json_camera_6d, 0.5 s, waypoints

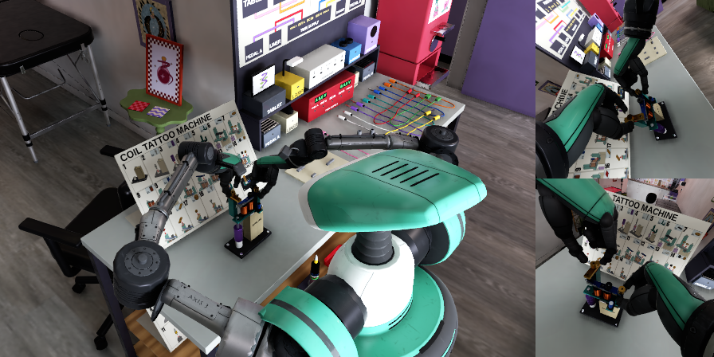R -26 37 1333, -32 88 35, -75 -46 48, 3, tips 15 35 124, 16 60 126, 7 44 63, -10 43 56, -22 42 51. L -94 27 1268, 3 74 67, -46 61 -65, 11, tips 15 -29 125, 15 -66 124, 6 -44 74, -10 -40 66, -22 -39 60. Base. Camera 1950, 0 -76 -65
{"right": {"position": [-0.026, 0.037, 1.333], "rotation": [-0.583, 0.110, -0.805, -0.748, -0.458, 0.480], "gripper": 0.003, "thumb": [0.015, 0.035, 0.124], "index": [0.016, 0.060, 0.126], "middle": [0.007, 0.044, 0.063], "ring": [-0.010, 0.043, 0.056], "little": [-0.022, 0.042, 0.051]}, "left": {"position": [-0.094, 0.027, 1.268], "rotation": [0.889, 0.292, -0.354, -0.458, 0.608, -0.649], "gripper": 0.011, "thumb": [0.015, -0.029, 0.125], "index": [0.015, -0.066, 0.124], "middle": [0.006, -0.044, 0.074], "ring": [-0.010, -0.040, 0.066], "little": [-0.022, -0.039, 0.060]}, "base": [0.000, 0.000, 0.000]}

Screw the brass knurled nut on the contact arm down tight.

{"right": {"position": [-0.027, 0.037, 1.332], "rotation": [-0.582, 0.110, -0.806, -0.749, -0.458, 0.479], "gripper": 0.000, "thumb": [0.016, 0.052, 0.118], "index": [0.019, 0.042, 0.120], "middle": [0.007, 0.044, 0.063], "ring": [-0.010, 0.043, 0.056], "little": [-0.022, 0.042, 0.051]}, "left": {"position": [-0.094, 0.034, 1.275], "rotation": [0.894, 0.290, -0.341, -0.447, 0.609, -0.655], "gripper": 0.011, "thumb": [0.014, -0.029, 0.125], "index": [0.015, -0.065, 0.124], "middle": [0.006, -0.044, 0.074], "ring": [-0.010, -0.041, 0.066], "little": [-0.021, -0.039, 0.060]}, "base": [0.000, 0.000, -0.001]}
